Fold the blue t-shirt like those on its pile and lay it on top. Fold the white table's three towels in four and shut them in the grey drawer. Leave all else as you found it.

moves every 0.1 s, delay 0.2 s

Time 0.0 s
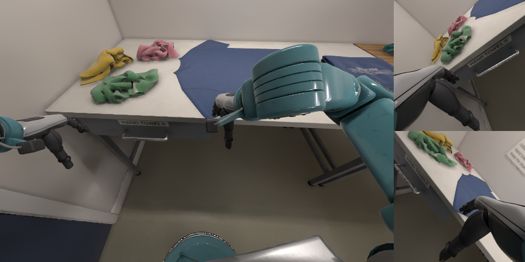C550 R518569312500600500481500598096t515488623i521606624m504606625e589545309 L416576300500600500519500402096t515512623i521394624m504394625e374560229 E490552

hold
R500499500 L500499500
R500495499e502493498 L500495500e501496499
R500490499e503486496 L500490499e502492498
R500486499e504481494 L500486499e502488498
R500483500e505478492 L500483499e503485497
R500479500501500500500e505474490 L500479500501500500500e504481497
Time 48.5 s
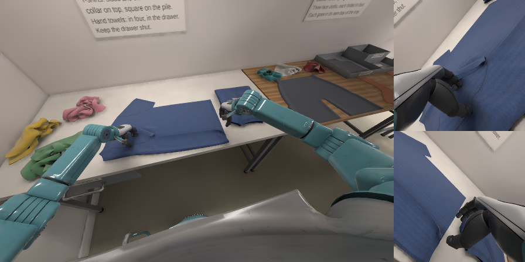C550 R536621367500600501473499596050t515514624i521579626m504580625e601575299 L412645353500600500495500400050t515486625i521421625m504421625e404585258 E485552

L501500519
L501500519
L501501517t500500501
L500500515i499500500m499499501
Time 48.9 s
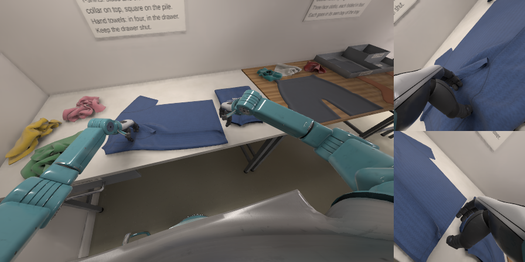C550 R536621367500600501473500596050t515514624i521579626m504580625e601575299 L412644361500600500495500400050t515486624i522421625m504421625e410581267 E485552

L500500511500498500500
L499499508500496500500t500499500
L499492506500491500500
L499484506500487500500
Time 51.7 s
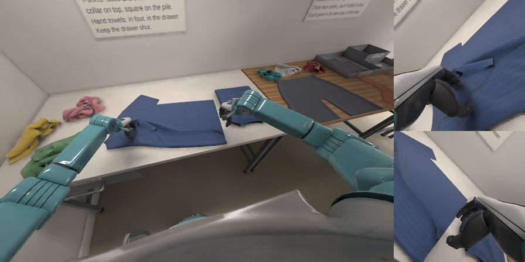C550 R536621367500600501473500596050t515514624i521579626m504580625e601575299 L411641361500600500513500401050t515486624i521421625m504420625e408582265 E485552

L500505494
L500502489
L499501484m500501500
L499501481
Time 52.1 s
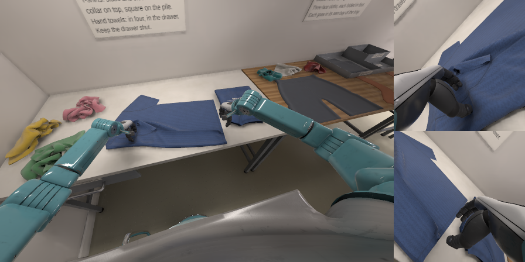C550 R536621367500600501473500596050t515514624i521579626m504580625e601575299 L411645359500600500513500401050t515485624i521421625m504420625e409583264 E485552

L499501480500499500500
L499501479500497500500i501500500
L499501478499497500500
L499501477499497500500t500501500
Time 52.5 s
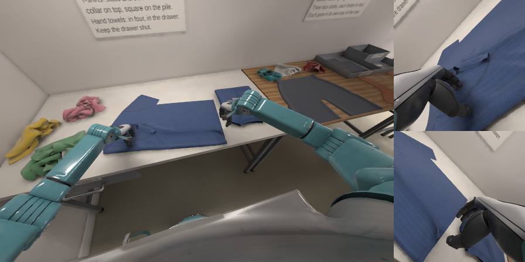C550 R536621367500600501473500596050t515514624i521579626m504580625e601575299 L411645351500600501514501401050t515485624i521421625m504421625e404586257 E485552

L499501476500496500500
L498501476500496500500m499500501
L498501477499496500500t499501500
L499501480499496500500
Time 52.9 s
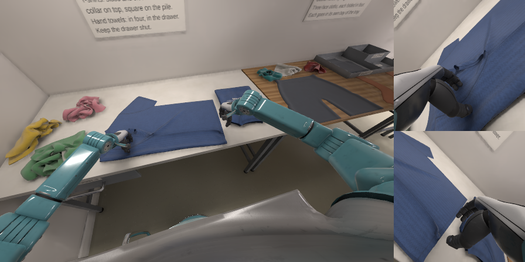C550 R536621367500600501473500596050t515514624i521579626m504580625e601575299 L411645342500600501519501402050t515485624i522420625m504421625e400589247 E485552

L499501483499496500500i499501500m500501500e493500486
L500500487500497500500
L500498491500498500500t500501500
L500493495499498500500
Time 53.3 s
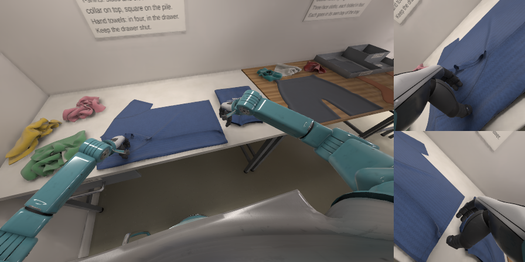C550 R536621367500600501473500596050t515514624i521579626m504580625e601575299 L411645334500600500525500403051t515486624i521421625m504420626e397590240 E485552

L500481498
L500471500t501500500
L500472500
L500478500i500499500
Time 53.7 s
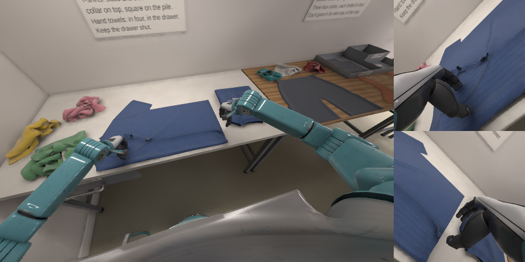C550 R536621367500600501473500596050t515514624i521579626m504580625e601575299 L411639332500600500527500404050t515486624i521421625m504421626e396590238 E485552

L500488500
hold
hold
hold
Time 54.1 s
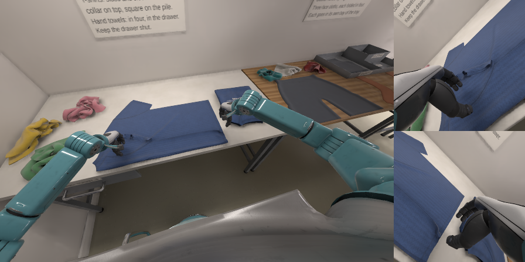C550 R536621367500600501473500596050t515514624i521579626m504580625e601575299 L411632332500600500527500404051t515486624i521421625m504421626e394587239 E485552

hold
L501499500
Re501503502 Le497503501
R500499500e502506503 Le495506501
Re502508504 Le495509502
Re502508505 L499498501e495510502
Re502510505 Le495511503
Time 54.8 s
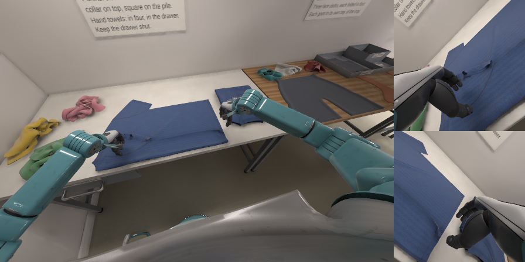C550 R536619367500600500473500596050t515514624i521579626m504580625e601574299 L411630331500600500527500404051t515486624i521420625m504421626e393586239 E485552

R500499500e502511505 Le494513503
Re502512506 Le494514504
Re502513507 Le494515505
Re502514508 Le494515505
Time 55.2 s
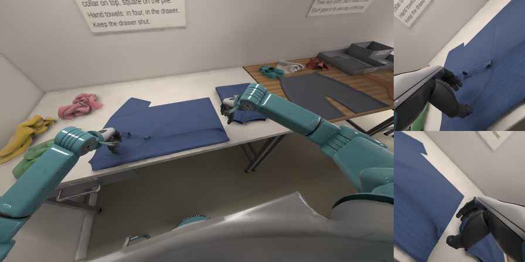C550 R536612365500600501473499596050t515514624i521579626m504580625e603572299 L411623329500600500527500404051t515486624i521420625m504421626e391585238 E485552

Re501514508 Le494515506
Re501514508 Le494515506
Re501514508 Le494515507
Re501514509 Le494516508
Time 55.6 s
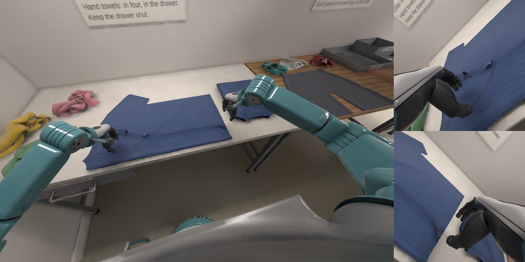C550 R537604362500600501473499596050t515514624i521579626m504580625e604569299 L412614327500600500527500404051t515486624i521420625m504421626e389583238 E485552

Re500514510 Le494516508
Re500514510 L500500500500500500500e495516509
Re500514510 Le495516509
Re499515510 Le495516510
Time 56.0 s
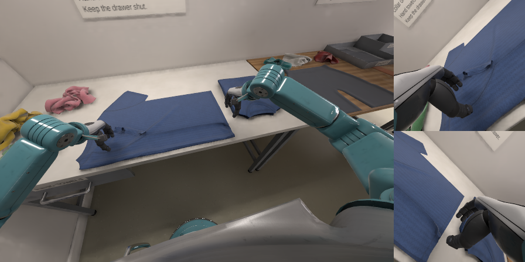C550 R538594359500600501473499596050t515514624i521579626m504580625e606566300 L413605323500600500527500404051t515486624i521420625m504421626e388580238 E485552

R500501500e499513509 Le496514510
Re499511508 L500501501e497511508
Re499508506 Le497508506
Re499506505 Le498506504
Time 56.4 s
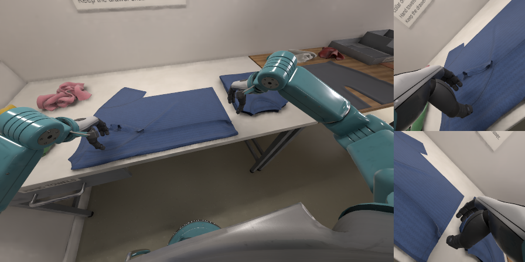C550 R539586355500600501473500596050t515514624i521579626m504580625e607563300 L414596320500600500527500404051t515486624i521420625m504421626e387578238 E485552

L500501500
Re499503502 Le499503501
R500501500
hold
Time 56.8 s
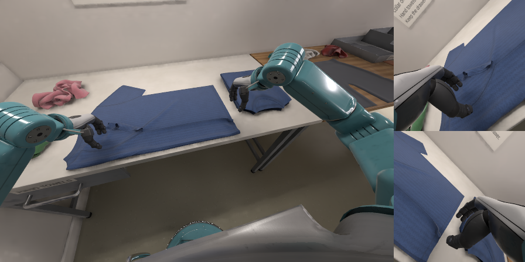C550 R539582354500600501473499596050t515514624i521579626m504580625e607562300 L415593318500600500527500404051t515486624i521420625m504421626e386577238 E485552

hold
hold
hold
hold
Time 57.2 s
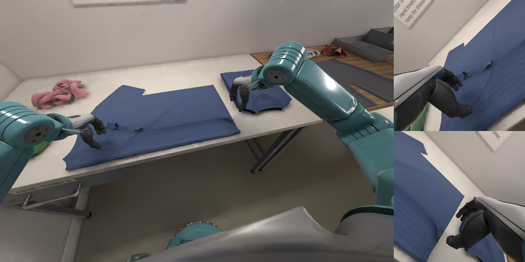C550 R539581353500600501473499596050t515514624i521579626m504580625e607562300 L415592318500600500527500404051t515486624i521420625m504421626e386576239 E485552

B507499500
B519497500
B534495499
B546492498
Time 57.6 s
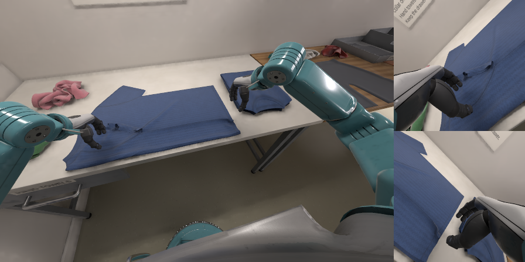C550 R539581354500600501473499596050t515514624i521579626m504580625e607562300 L415592318500600500527501404051t515486624i521420625m504421626e386577238 E485552

B553491498
B556490499
B555490499
B550491499
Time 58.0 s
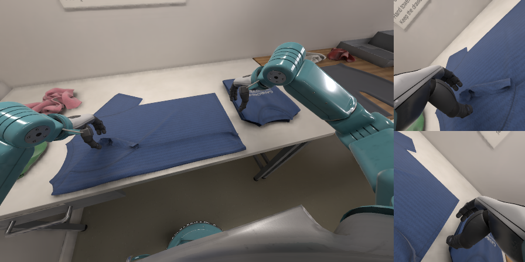C550 R539582353500600501473499596050t515514624i521579626m504580625e607562297 L415592318500600500527500404051t515486624i521420625m504421626e387576235 E485552

B541493499
B529495499
B514498500
hold
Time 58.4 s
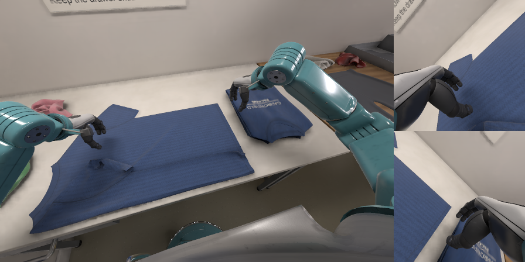C550 R539582353500600500473500596050t515514624i521579626m504580625e607562300 L415592318500600500527500404051t515486624i521420625m504421626e386576238 E485552

hold
hold
hold
hold
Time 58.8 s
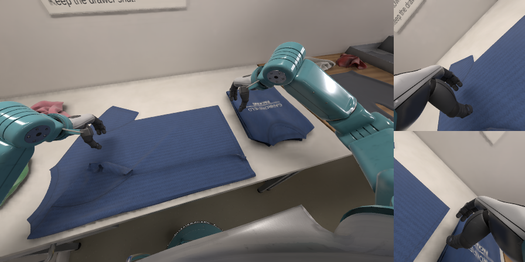C550 R539581354500600501473499596050t515514624i521579626m504580625e607562301 L415592318500600500527500404051t515486624i521420625m504421626e386576239 E485552

hold
R497502505t500503500i500496500m500497500 L496500512t500497500i500503500m500504500
R493505511t500504500i500497500m500499500 L491501526t500496500m500502499
R488509517t501515498i500491498m501495499 L486501540t500486498i500509499m500505498
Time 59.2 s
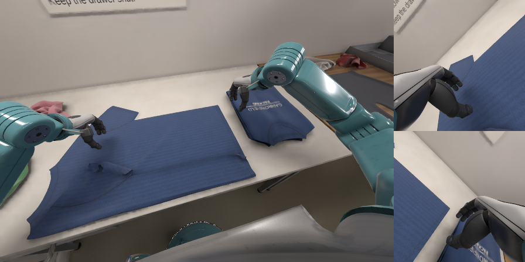C550 R539582354500600501473499596050t515514624i521579626m504580625e607562300 L415592318500600500527500404051t515486624i521420625m504421626e386576239 E485552

R486511520t500501500i500499500m501500500 L483501549t500499500i500501500m500501500
R485511521t500509499i500493499m500495499 L482502551t500491499i500506499m500504500
R486512520t499495501i500503501m500499501 L483503548t500504501i500498501m500499501
R487512519 L484503544i500499500
